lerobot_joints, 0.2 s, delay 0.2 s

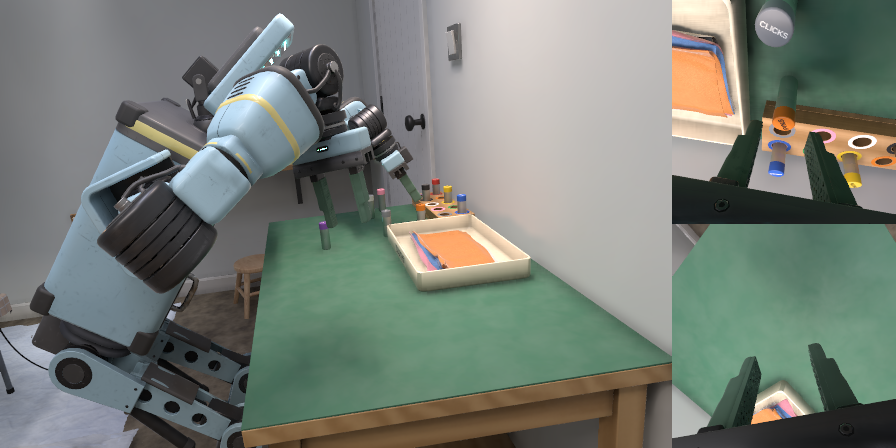R joints 144 79 -72 121 104 -115 -17, 398 -407 986, 14 -7 -99, -87 47 -16, 45. L joints 137 22 -91 96 -106 82 -110, 613 56 894, 48 -4 -88, 10 100 0, 40. Torso joints 263. Base. Camera 331 -1109 1178, 7 96 -27, 99 -10 -11
{"right_j1.pos": 143.7, "right_j2.pos": 78.9, "right_j3.pos": -71.8, "right_j4.pos": 121.0, "right_j5.pos": 103.7, "right_j6.pos": -115.4, "right_j7.pos": -17.4, "right_grip.pos": 41, "left_j1.pos": 137.0, "left_j2.pos": 22.5, "left_j3.pos": -91.3, "left_j4.pos": 96.5, "left_j5.pos": -106.2, "left_j6.pos": 81.7, "left_j7.pos": -110.2, "left_grip.pos": 36, "t1.pos": 263.5, "forward.pos": 0.0, "left.pos": 0.0, "turn_left.pos": 0.0}

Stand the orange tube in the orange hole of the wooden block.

{"right_j1.pos": 143.7, "right_j2.pos": 78.9, "right_j3.pos": -71.8, "right_j4.pos": 121.0, "right_j5.pos": 103.7, "right_j6.pos": -115.4, "right_j7.pos": -17.4, "right_grip.pos": 41, "left_j1.pos": 134.4, "left_j2.pos": 21.6, "left_j3.pos": -92.6, "left_j4.pos": 94.0, "left_j5.pos": -108.1, "left_j6.pos": 79.4, "left_j7.pos": -111.0, "left_grip.pos": 36, "t1.pos": 263.5, "forward.pos": 0.0, "left.pos": 0.0, "turn_left.pos": 0.0}
